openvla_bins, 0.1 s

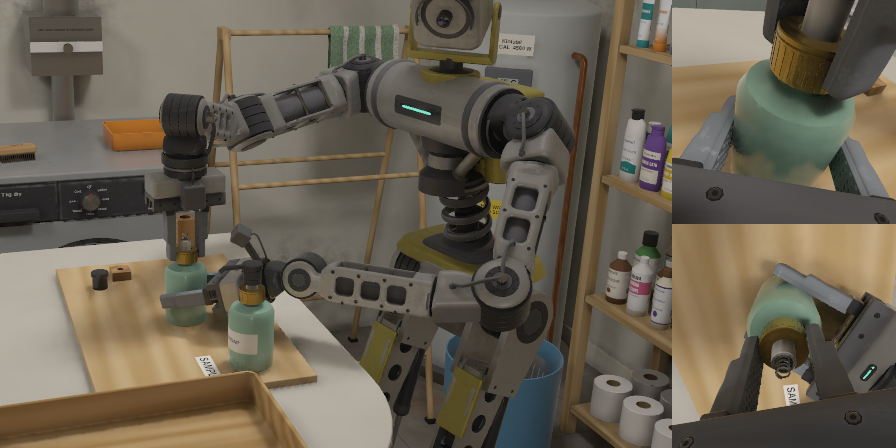R -228 39 1494, -4 95 32, 89 -11 44, 34. L -245 105 1520, -96 14 26, 21 -30 93, 63. Base. Camera 653, 4 -95 -32

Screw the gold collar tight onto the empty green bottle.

128 128 128 128 128 128 121 128 128 128 128 128 128 122 128 128 128
